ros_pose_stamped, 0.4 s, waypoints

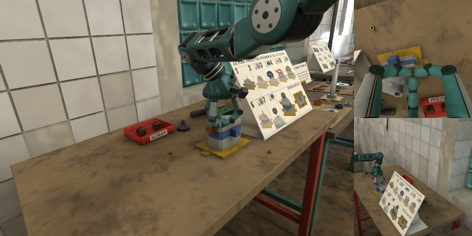R 539 -85 90, 0 0 -100, 58 81 1, 9, tips 0 -13 136, 11 6 135, -11 6 135. Base. Camera 101 351 346, 79 -51 -34, -56 -82 -8
pose: {position: {x: 0.5393, y: -0.0850, z: 0.0904}, orientation: {x: 0.306, y: 0.952, z: 0.003, w: 0.001}}
gripper: {position: 0.0090}
thumb: {thumb_x: 0.0000, thumb_y: -0.0130, thumb_z: 0.1359}
index: {index_x: 0.0111, index_y: 0.0064, index_z: 0.1353}
middle: {middle_x: -0.0109, middle_y: 0.0063, middle_z: 0.1351}
base: {forward: 0.0000, left: 0.0000, turn_left: 0.000}

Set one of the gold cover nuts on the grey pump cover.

pose: {position: {x: 0.5381, y: -0.0847, z: 0.0908}, orientation: {x: -0.169, y: 0.986, z: 0.004, w: -0.001}}
gripper: {position: 0.0129}
thumb: {thumb_x: 0.0000, thumb_y: -0.0150, thumb_z: 0.1349}
index: {index_x: 0.0122, index_y: 0.0069, index_z: 0.1356}
middle: {middle_x: -0.0121, middle_y: 0.0068, middle_z: 0.1352}
base: {forward: 0.0002, left: 0.0000, turn_left: 0.000}
